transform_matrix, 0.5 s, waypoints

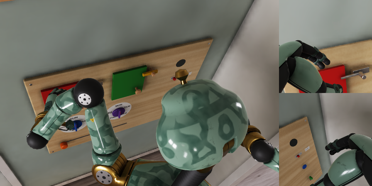R 369 -70 1202, 29 74 -61, 92 -40 -5, 81, tips 13 -10 103, 18 89 104, 3 90 105. L 237 417 1142, 71 -22 -67, -58 -72 -37, 42, tips 13 -13 105, 18 -67 106, 4 -69 105. Camera -184 92 1890, 60 13 -79, 36 -92 12
right matrix: 0.276 0.917 0.289 0.369 0.548 -0.397 0.737 -0.070 0.790 -0.045 -0.612 1.202; gripper: 0.081; thumb: 0.013 -0.010 0.103; index: 0.018 0.089 0.104; middle: 0.003 0.090 0.105
left matrix: 0.404 -0.581 0.707 0.237 -0.652 -0.725 -0.223 0.417 0.642 -0.370 -0.671 1.142; gripper: 0.042; thumb: 0.013 -0.013 0.105; index: 0.018 -0.067 0.106; middle: 0.004 -0.069 0.105

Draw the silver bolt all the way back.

right matrix: 0.275 0.917 0.289 0.369 0.547 -0.397 0.737 -0.070 0.791 -0.045 -0.611 1.202
left matrix: 0.242 -0.661 0.711 0.287 -0.952 -0.303 0.042 0.399 0.187 -0.687 -0.702 1.067; gripper: 0.035; thumb: 0.013 -0.014 0.105; index: 0.018 -0.065 0.106; middle: 0.004 -0.065 0.105
